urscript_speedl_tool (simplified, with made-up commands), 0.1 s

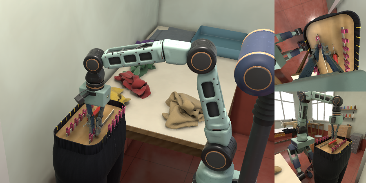R -106 859 1168, 0 100 0, -94 0 34, 11. Base. Camera 1868, 3 51 86, 100 -6 0

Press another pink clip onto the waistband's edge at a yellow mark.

speedl(in_tool([0.000, 0.000, -0.010, 0.00, 0.00, 0.00]), a=5)
rq_move(254)
set_base([0.000, 0.000, 0.00])
